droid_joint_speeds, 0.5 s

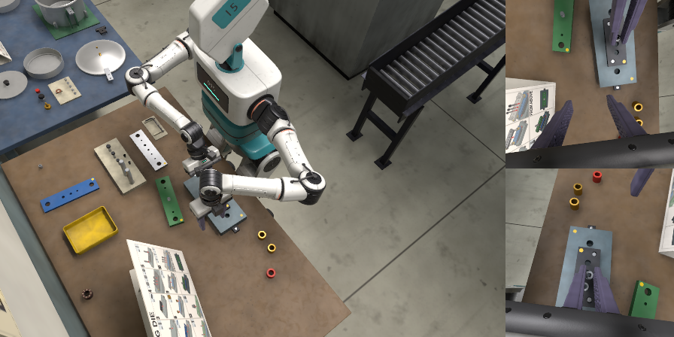R joints 90 -10 -90 91 -96 62 13, 313 254 95, 0 48 -88, 100 -1 0, 16. L joints 124 72 -108 107 -76 101 -55, 400 381 182, 0 0 -100, -100 -1 0, 67. Torso joints 355. Base. Camera 693 858 1453, -35 -38 -86, -80 59 7

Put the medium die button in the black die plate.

[-0.04, -0.05, -0.05, -0.04, -0.03, -0.03, -0.01, 0.94, 0.00, 0.00, 0.00, 0.00, 0.00, 0.00, 0.00, 0.48, 0.000, 0.000, 0.000, 0.000]
